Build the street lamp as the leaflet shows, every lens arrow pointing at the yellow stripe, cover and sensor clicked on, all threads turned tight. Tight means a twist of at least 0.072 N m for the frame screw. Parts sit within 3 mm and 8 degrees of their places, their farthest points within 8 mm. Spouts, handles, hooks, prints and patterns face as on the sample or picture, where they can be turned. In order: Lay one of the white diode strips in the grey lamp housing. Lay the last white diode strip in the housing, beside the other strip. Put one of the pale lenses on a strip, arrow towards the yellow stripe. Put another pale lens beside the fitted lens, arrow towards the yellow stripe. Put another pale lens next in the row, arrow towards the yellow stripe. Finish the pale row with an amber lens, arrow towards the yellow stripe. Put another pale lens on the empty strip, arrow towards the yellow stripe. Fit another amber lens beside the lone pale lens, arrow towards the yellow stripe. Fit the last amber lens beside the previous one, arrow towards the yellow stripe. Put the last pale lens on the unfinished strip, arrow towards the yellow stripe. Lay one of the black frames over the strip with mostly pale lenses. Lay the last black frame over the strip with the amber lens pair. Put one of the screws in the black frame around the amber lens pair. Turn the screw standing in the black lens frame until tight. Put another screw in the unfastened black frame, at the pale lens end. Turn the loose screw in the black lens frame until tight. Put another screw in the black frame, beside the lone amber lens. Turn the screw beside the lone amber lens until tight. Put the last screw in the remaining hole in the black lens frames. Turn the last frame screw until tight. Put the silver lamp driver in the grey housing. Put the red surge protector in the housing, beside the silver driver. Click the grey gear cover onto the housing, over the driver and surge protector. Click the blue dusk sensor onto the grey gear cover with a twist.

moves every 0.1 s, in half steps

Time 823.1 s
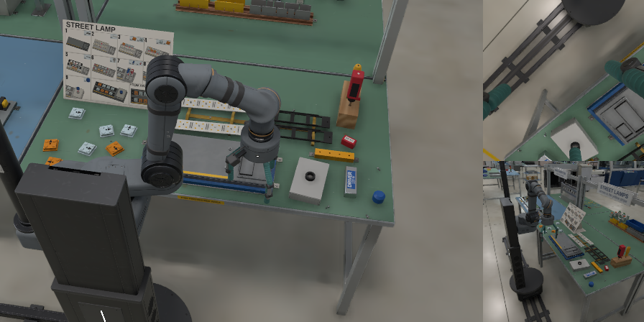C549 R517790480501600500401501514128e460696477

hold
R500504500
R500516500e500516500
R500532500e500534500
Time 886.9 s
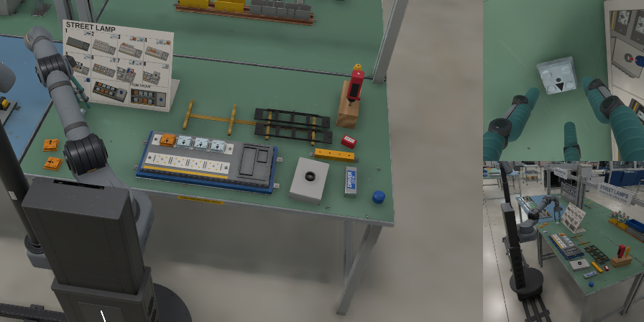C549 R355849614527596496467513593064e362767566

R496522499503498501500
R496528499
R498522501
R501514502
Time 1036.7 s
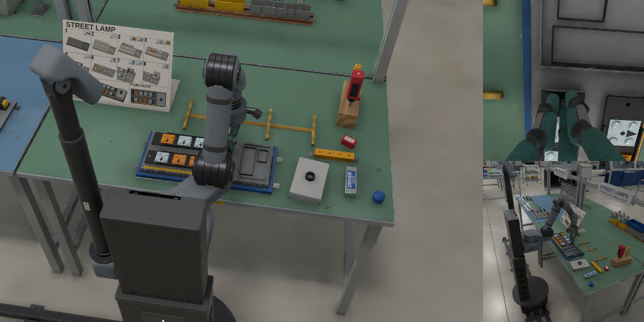C549 R498844565500600500562500421009e490728524

hold
hold
hold
hold
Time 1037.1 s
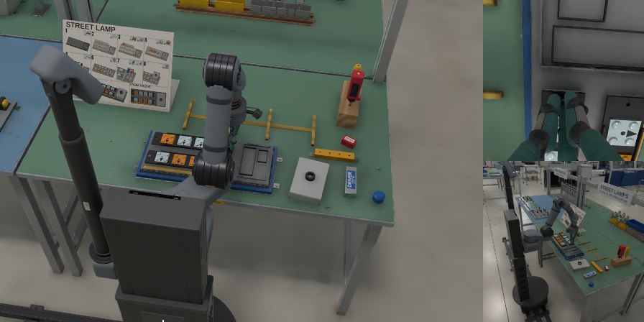C549 R498844565500600500562500421008e490728524

R500500500500508500500
R500500500499548498500
R500500500499590498500
R500500500500608500500
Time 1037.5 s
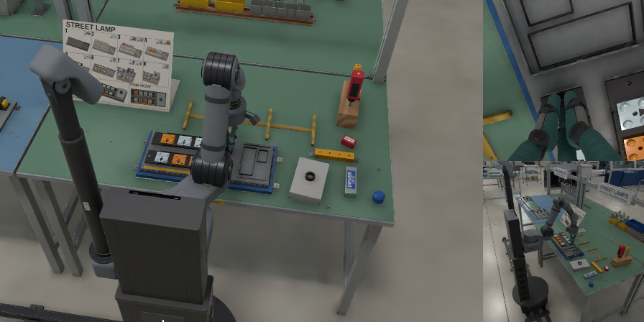C549 R498844565501600500521500402008e490728524

R500500500500610500500
R500500500500612500500
R500500500502612499500
R500500500501612497500
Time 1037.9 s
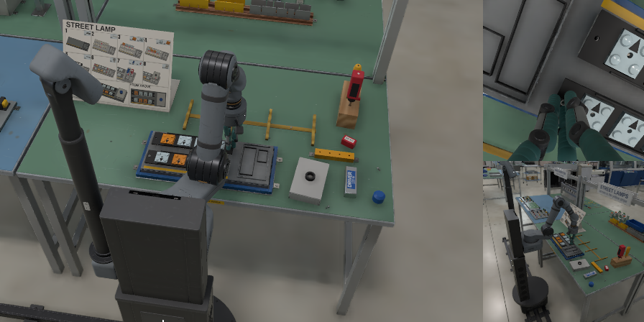C549 R498844565500600501441501419008e488727525

R500500500499612498500
R500500500500612500500
R500500500500610500500
R500500500500610500500
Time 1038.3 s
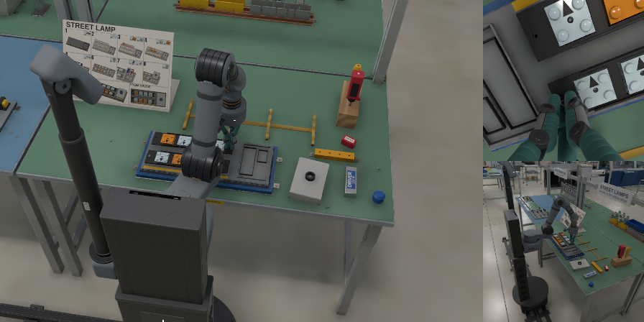C549 R498844565500600500401500489008e485727526

R500500500502612499500
R500500500502612499500
R498500501499612498500e492500502
R498500501499612498500
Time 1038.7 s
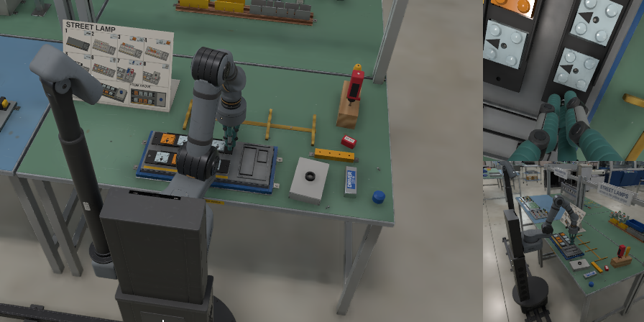C549 R498844565501600500426501567008e483727527

R498500501502612499500
R498500501502612499500
R498500501500612500500
R498500501500612500500
